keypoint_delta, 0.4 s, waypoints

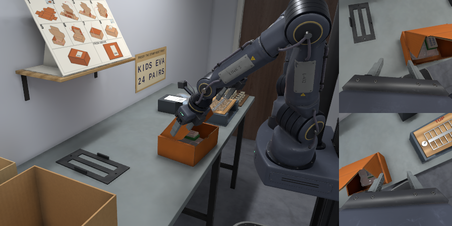R 261 405 1249, -40 89 24, 71 13 69, 64. L 58 429 932, -34 86 39, 75 -1 67, 68. Base. Camera 613, 1 37 93, 100 -3 0

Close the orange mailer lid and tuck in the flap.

R476476513479506488587523489 L468510499584507497494509511 B500500500
